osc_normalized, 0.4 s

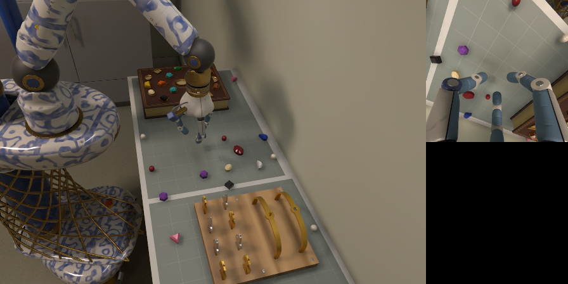R 486 -12 85, 0 0 -100, -39 92 1, 41, tips 0 -28 147, 25 15 146, -24 14 147. Base. Camera 545 -653 711, -1 70 -72, 99 8 7

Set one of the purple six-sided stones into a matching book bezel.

[0.187, -0.441, -0.167, 0.000, 0.000, 0.000, 0.42, 0.000, 0.000, 0.000, 0.000, 0.000, 0.000, 0.000, 0.000, 0.000, 0.000, 0.000, 0.000]
